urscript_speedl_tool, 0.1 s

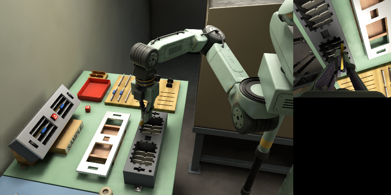R -13 615 700, 0 100 0, -83 0 56, 5. Base. Camera 706, -1 61 80, 100 2 0

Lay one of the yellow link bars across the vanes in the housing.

speedl(in_tool([0.161, -0.077, -0.002, 0.00, 0.07, -0.66]), a=5)
rq_move(255)
set_base([0.000, 0.000, 0.00])
